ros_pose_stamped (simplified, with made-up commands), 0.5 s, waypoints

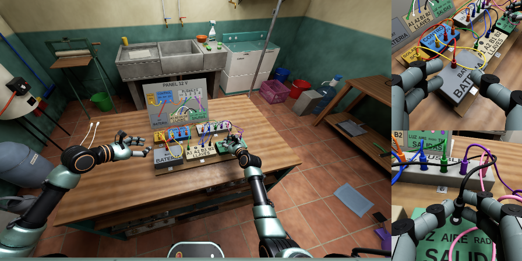R 652 -185 96, 89 21 -42, 29 -94 15, 5, tips 0 -10 144, 12 12 146, -12 12 146. L 498 222 241, 63 -52 -58, -64 -77 0, 32, tips 0 25 146, 12 -24 147, -12 -24 146. Base. Head 0 48. Camera 132 1 746, 67 0 -74, 0 -100 0
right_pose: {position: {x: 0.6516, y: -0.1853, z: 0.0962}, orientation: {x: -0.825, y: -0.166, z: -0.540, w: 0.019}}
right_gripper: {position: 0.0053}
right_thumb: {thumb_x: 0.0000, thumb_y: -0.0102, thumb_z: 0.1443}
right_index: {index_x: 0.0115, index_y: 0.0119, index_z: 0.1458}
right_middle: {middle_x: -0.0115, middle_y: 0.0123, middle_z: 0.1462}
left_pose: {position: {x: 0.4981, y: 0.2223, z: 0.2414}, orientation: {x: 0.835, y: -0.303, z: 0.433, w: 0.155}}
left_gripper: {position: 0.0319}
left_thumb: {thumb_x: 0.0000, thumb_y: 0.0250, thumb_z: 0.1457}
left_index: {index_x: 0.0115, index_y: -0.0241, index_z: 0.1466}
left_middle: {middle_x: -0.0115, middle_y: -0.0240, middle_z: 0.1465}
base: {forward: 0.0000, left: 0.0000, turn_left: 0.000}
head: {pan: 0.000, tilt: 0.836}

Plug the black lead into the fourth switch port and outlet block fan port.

right_pose: {position: {x: 0.6527, y: -0.1852, z: 0.0943}, orientation: {x: -0.825, y: -0.166, z: -0.541, w: 0.019}}
right_gripper: {position: 0.0000}
right_thumb: {thumb_x: 0.0000, thumb_y: 0.0057, thumb_z: 0.1359}
right_index: {index_x: 0.0115, index_y: -0.0009, index_z: 0.1408}
right_middle: {middle_x: -0.0115, middle_y: -0.0016, middle_z: 0.1402}
left_gripper: {position: 0.0318}
left_thumb: {thumb_x: 0.0000, thumb_y: 0.0246, thumb_z: 0.1457}
left_index: {index_x: 0.0115, index_y: -0.0244, index_z: 0.1465}
left_middle: {middle_x: -0.0115, middle_y: -0.0233, middle_z: 0.1464}
